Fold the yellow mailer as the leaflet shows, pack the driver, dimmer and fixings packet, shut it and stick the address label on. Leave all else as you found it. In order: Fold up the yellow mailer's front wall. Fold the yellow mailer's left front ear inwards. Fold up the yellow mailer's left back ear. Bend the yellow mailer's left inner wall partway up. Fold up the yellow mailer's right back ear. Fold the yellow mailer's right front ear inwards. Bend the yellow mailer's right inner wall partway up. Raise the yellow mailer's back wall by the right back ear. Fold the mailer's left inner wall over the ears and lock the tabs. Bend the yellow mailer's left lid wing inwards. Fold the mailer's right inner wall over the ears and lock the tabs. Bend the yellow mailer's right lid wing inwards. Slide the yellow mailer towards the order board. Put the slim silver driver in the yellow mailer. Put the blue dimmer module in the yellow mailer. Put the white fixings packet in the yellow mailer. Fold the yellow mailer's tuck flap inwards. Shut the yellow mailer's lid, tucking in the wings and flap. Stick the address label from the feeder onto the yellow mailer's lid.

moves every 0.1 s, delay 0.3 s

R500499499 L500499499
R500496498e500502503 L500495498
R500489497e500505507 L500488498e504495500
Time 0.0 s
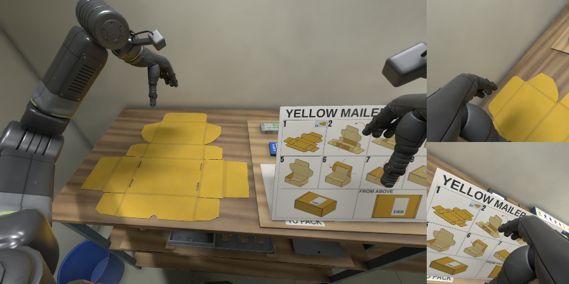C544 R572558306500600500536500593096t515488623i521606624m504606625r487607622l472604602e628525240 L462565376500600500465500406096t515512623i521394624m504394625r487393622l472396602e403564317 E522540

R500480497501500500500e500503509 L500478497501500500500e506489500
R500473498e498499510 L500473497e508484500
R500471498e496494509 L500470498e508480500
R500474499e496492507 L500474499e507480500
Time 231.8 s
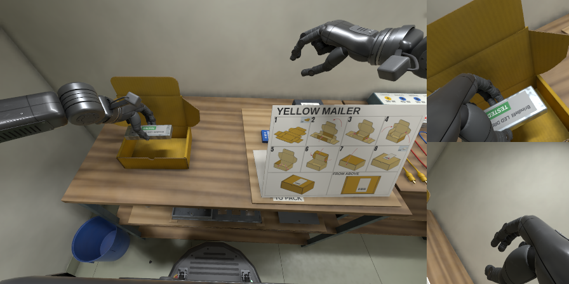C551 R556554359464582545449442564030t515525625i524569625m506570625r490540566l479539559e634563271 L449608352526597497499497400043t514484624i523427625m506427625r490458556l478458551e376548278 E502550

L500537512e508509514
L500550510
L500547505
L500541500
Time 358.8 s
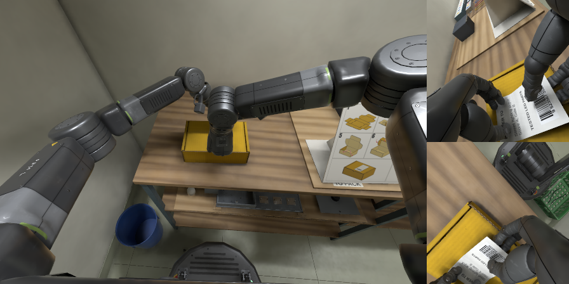C551 R510618350494567574506574433013t515534624i524562625m504562625r490540559l478541554e577538317 L510622370500600500401500484030t516475625i524430625m506431625r490460566l479461560e431576316 E502550

Rr500500502
Ri500500501r500500502
Rm500499500r500500502l501499501
Ri501499501r500500502
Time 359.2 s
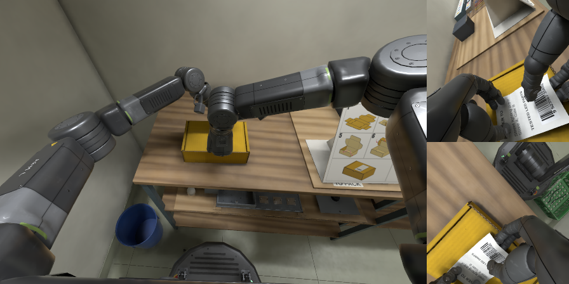C551 R510618350494567574506574433016t515533624i523565625m506563625r490540563l478540558e577538317 L510622370500600500401500484030t515475625i524430625m506431625r490460566l479461560e431576315 E502550

Lt498501499
hold
hold
L499504499t499501500
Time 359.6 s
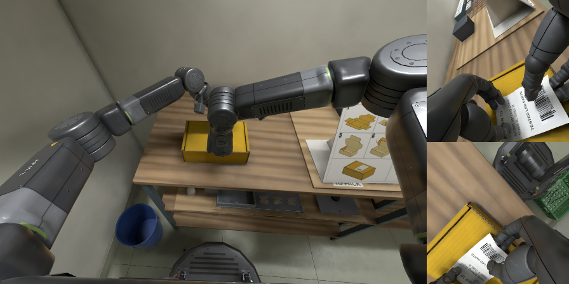C551 R510618350494567574506574433016t515533624i523564626m506562626r490540566l479539560e577538317 L510622370500600500401500484030t515475625i524430625m506431626r490460566l479461560e431576316 E502550

Ri500500499 L499504498t499502500
L499505495t500497500i499502500m500502500r500500499l500500499
L500504492t501492499i499504499m500504499r500500497l500500497
L500505490l501500497
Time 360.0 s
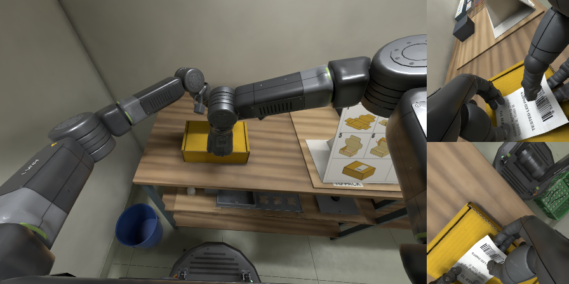C551 R510618350494567574506574433015t515533624i524563626m506562625r490540566l479539560e577538317 L510622370500600500401500484030t515476624i524430625m506431625r490460566l479461560e431576315 E502550

L500504490r500500497
Lt503504501i501497501m500497501r500500502l500500502
L500503496t502507502m500495502r500500502l500500502
L500504497t502508502i501495502m500494502
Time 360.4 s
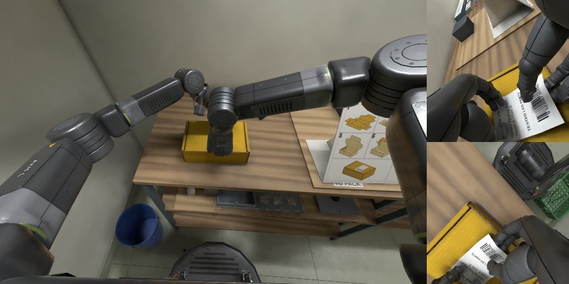C551 R510618350494567574506574433015t515533624i524563625m506562625r490540566l479539560e577538317 L510622368500600501401500484023t512473623i523434624m506434624r490460564l479461557e430576315 E502550

Lt501507501r500500501l500500501
Ri500500501 Li500496501m501495501
Lt501506501
Li501495501
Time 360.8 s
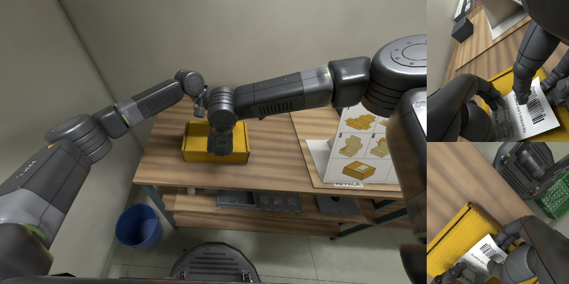C551 R510618350494567574506574433015t515533624i524563625m506562625r490540566l479539560e577538317 L511622367500600500401500484025t515473624i524433625m506433625r490460565l479461559e429577315 E502550

Lm500497502
Lt500503501
Li501495500
hold
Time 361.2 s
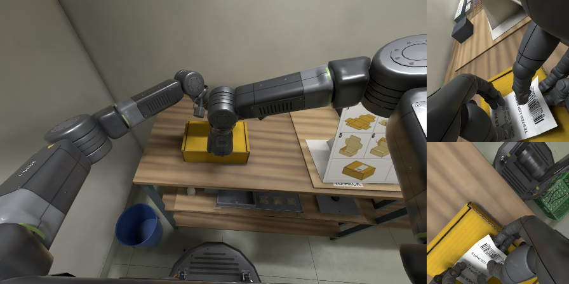C551 R510618350494567574506574433015t515533624i524563626m506562625r490540566l479539560e577538317 L511622367500600500401500484030t516477624i523432625m507430625r490460566l478461559e429577315 E502550

R500499497 Lt500502500i500498500
R501499494 Lt500501500i499502500m500497501
R501499491i500501499 L499505499i499503500
R501499489 Lt499500500i499504500
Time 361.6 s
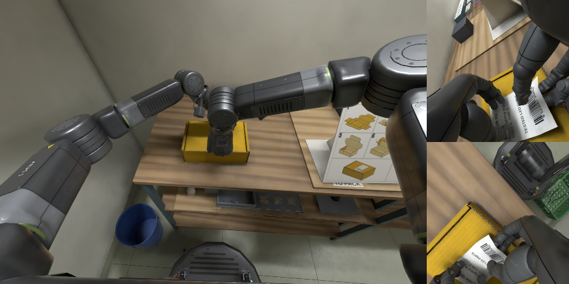C551 R510618350494567574506574433015t515533624i524563626m506562625r490540566l479539560e577538317 L511622367500600500401500484033t516477625i524428626m506431625r490460566l478461559e429577315 E502550

R501498489i500500499
R501499492i500498500 Lt499499499i500504499
R501500495
Lt499498499
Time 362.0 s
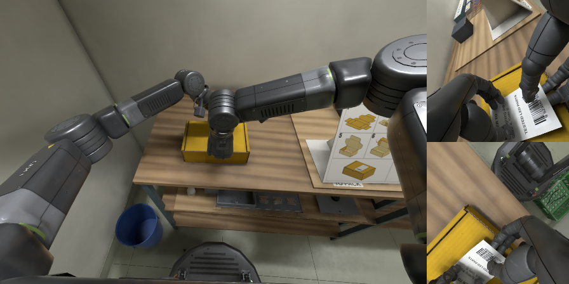C551 R510618347494567574506574433015t515533624i524563625m506562625r490540566l479539560e578538317 L511622367500600500401500484033t516478625i524428626m506431625r490460566l478461559e429577315 E502550

R500499499 Lt499498500i500499500
Lt499498500
Lt499498500
R506494499 Lt499498500m500497502
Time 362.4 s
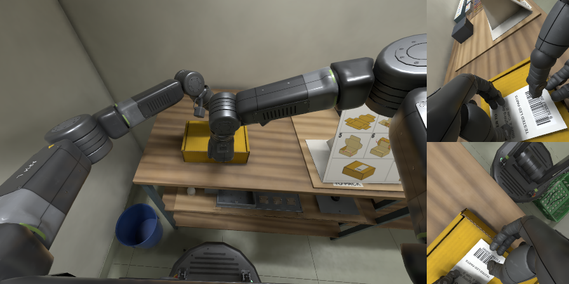C551 R511618345494567574506574433014t515533624i524561625m506562625r490540566l479539560e578538317 L511622367500600500401500484031t515477624i524432625m506430625r490460566l478461559e429577315 E502550

R521481499
R537471500 L499504499t499497500
R548474504e546485479 Lm500498502
R554482508e546489476
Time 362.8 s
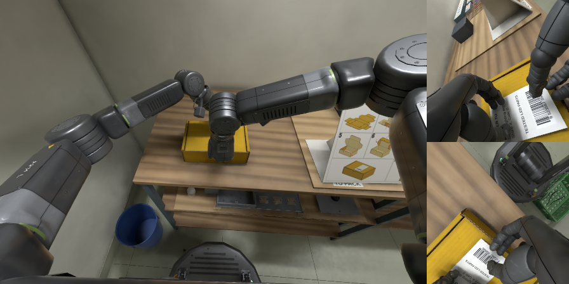C551 R511617345494567574506574433014t515533624i524561625m506562625r490540566l479539560e579537316 L511622367500600500401500484031t515477624i524431625m506430625r490460566l478461559e429577315 E502550

R556486510500500500500e546494473 Lt500499500
R555486510e544497471
R556486510e541499469 Lt501500500
R547488509
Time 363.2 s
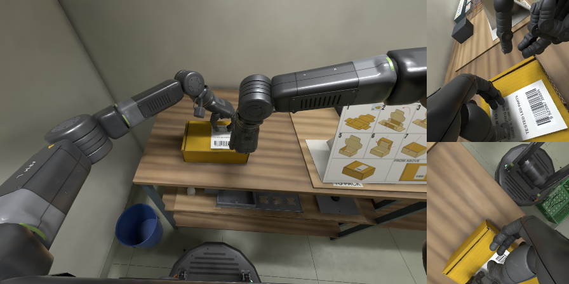C551 R529608347494567574506574433014t515533624i524561625m506562625r490540566l479539560e596532309 L511622367500600501401501484028t514474624i524431625m506431625r490460566l478461559e429577315 E502550

R527493504
Lt501501500
L497505499
R498499500 Lm500496502
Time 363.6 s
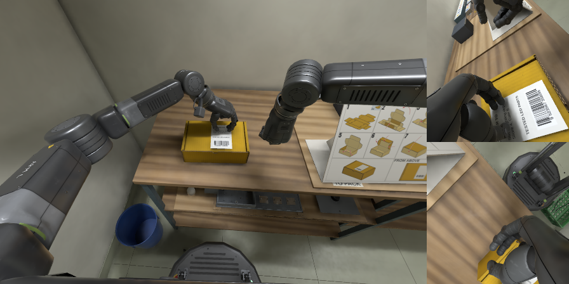C551 R550602351493567574505574433014t515533624i524561625m506562625r490540566l479539560e612531297 L511622367500600501401501484028t514475624i524431625m506431625r490460566l478461559e428577315 E502550

L497505498
L497505493m499496502
L497504486
L497504480t500501501m500496502
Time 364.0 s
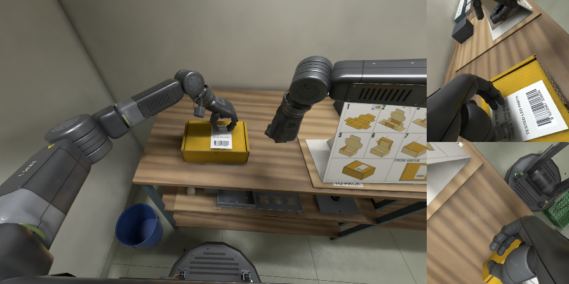C551 R552602352493567574506574433014t515533624i524561625m506562625r490540566l479539560e614531296 L511622367501600501401501484029t515475624i524431625m506431625r490460566l478461559e429577315 E502550

L497505478
L497505478t502502501m501497501
L497504478
L497504479m501499501
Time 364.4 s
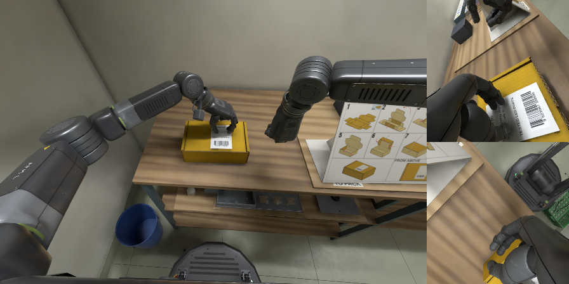C551 R552602352493567574506574433014t515533624i524561625m506562625r490540566l479539560e614531296 L510622363500600501401501484030t514475624i524431625m505430626r490460566l478461559e425577313 E502550

L498504480m502499501
L498503480t499499499m502500500
L498503479
L497503485
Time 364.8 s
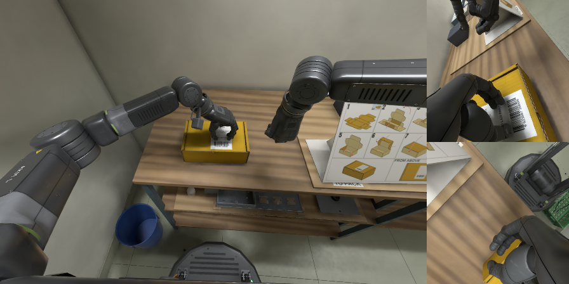C551 R553602352494567574506574433014t515533624i524561625m506562625r490540566l479539560e614531296 L510622356500600501401500484032t516476625i524431625m506429626r490460566l478461559e421579312 E502550

L498503492m500499501
Lm500500501
hold
hold
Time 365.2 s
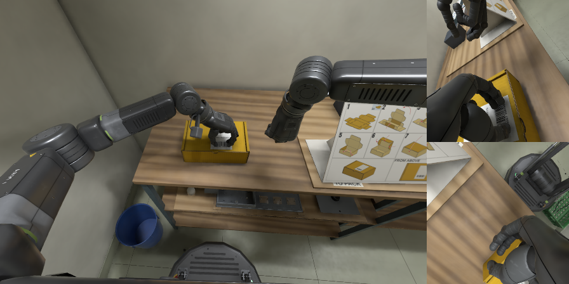C551 R553602352494567574506574433014t515533624i524561625m506562625r490540566l479539560e614531296 L510622349500600501401500484030t515475624i524431625m507430625r490460566l478461559e418580310 E502550

L491485497499501501500t500506500i500495500m500494501
L483469497499502501500t500508500i500494500m500492501
L474461499t500506500m499494500
L466468498499502500500t500502500m499499499
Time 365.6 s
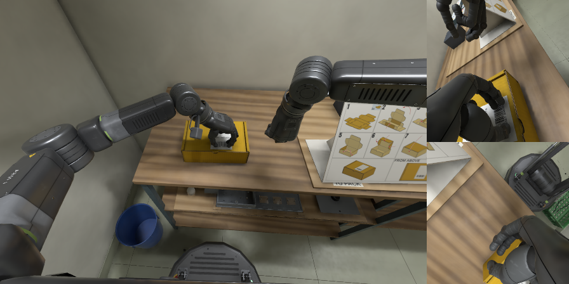C551 R552602352494567574506574433014t515533624i524561625m506562625r490540566l479539560e614531296 L510622349500600500401500484030t515476624i524431625m507430625r490460566l478461559e418580310 E502550

L457475498
L453480497e467487484
L450481498
L449482498
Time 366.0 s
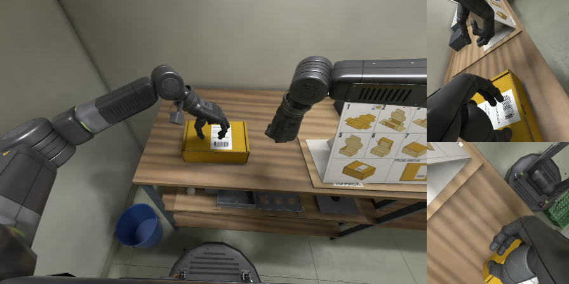C551 R552602352494567574506574433014t515533624i524561625m506562625r490540566l479539560e614531296 L498609348500600500401500487043t515482624i524425625m506424625r490460566l478461559e411574308 E502550

L450483497
L453484498
L471489498
L488495499
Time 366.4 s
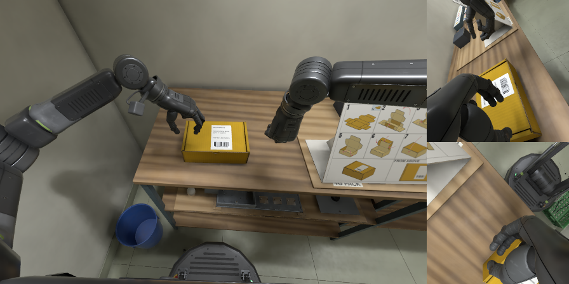C551 R553602352494567574506574433014t515533624i524561625m506562625r490540566l479539560e614531296 L478602347500600499401500487042t515482624i524425625m506424625r490460566l478461559e397570301 E502550

hold
hold
hold
hold
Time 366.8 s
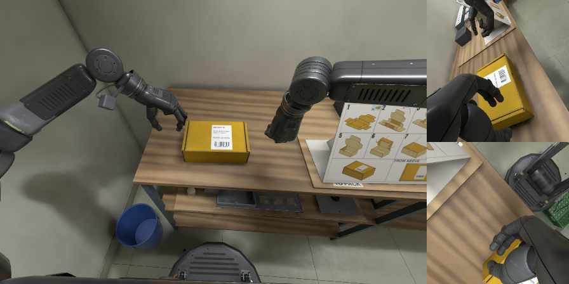C551 R553602352494567574506574433014t515533624i524561625m506562625r490540566l479539560e614531296 L468599347500600499401500487042t515482624i524425625m506424625r490460566l478461559e390568295 E502550

R501493492t500496501i500504501m500503500 L497494493t500503500i500497500m500497500
R502487485t500490501i500509501m500509500 L494489487t500508500i500491500m500492500
R502484481t500485500i500514500m500514500 L492486484t500513500i500486500m500487500
R502484481t500486500i500514500m500514500 L493486484
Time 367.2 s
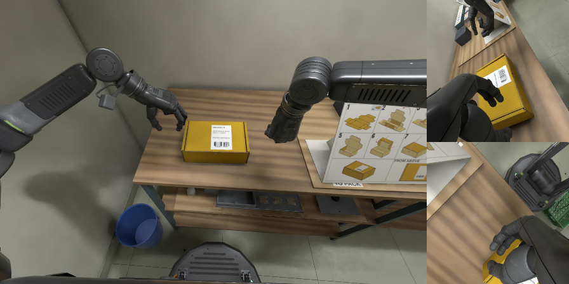C551 R553602352494567574506574433014t515533624i524561625m506562625r490540566l479539560e614531296 L468599347500600499401500487042t515482624i524425625m506424625r490460566l478461559e390568295 E502550

R502485482 L493487484
R502485483 L493488485
R502485482t500498500 L492487485
R502484482 L492487485
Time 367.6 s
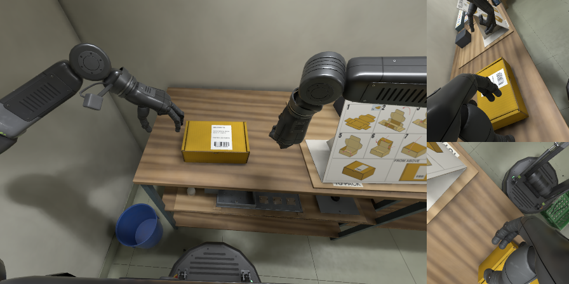C551 R554596345494567574506574433044t515517625i524577626m506577625r490540566l479539560e617529292 L465594341500600499401500487068t515494624i524411625m506412625r490460566l478461559e387566292 E502550

R502484482 L492487484e490490489
R502485483 L493487485
R502490489 L496491490
R501496495
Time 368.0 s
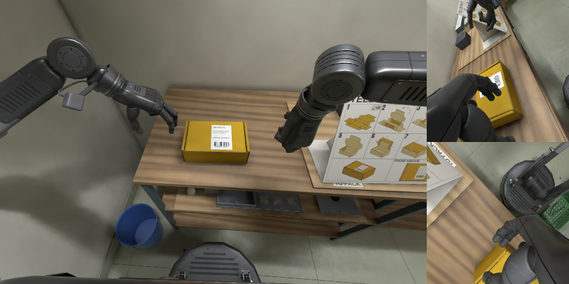C551 R555590338494567574506574433049t515515625i524579626m506579625r490540566l479539560e620527288 L462589335500600499401500487070t515495624i524411625m506411625r490460566l478461559e383563288 E502550

hold
hold
hold
L500499499
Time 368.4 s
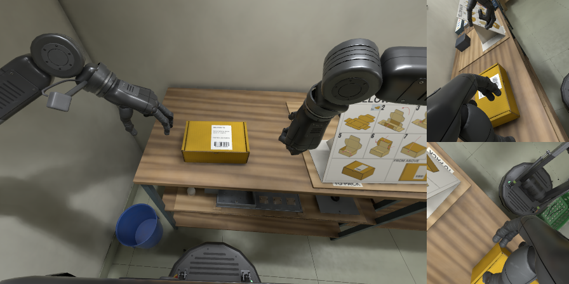C551 R555587335494567574506574433049t515514625i524579626m506579625r490540566l479539560e622526285 L461586332500600499401500487070t515495624i524411625m506411625r490460566l478461559e381561285 E502550

hold
hold
hold
hold
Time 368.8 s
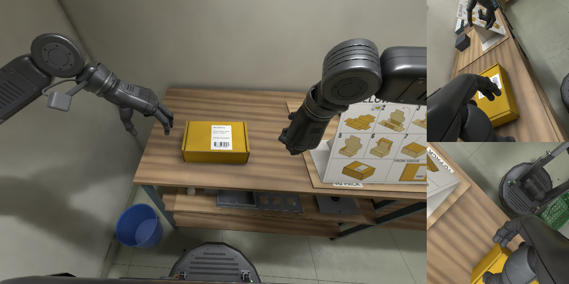C551 R555587335494567574506574433049t515514625i524579626m506579625r490540566l479539560e622526285 L461586332500600499401500487070t515495624i524411625m506411625r490460566l478461559e381561285 E502550

hold
hold
hold
hold
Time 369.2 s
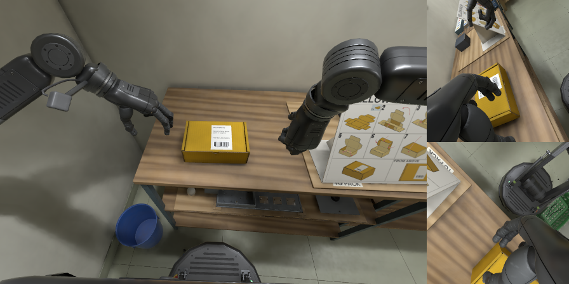C551 R555587335494567574506574433049t515514625i524579626m506579625r490540566l479539560e622526285 L461586332500600499401500487070t515495624i524411625m506411625r490460566l478461559e381561285 E502550

done
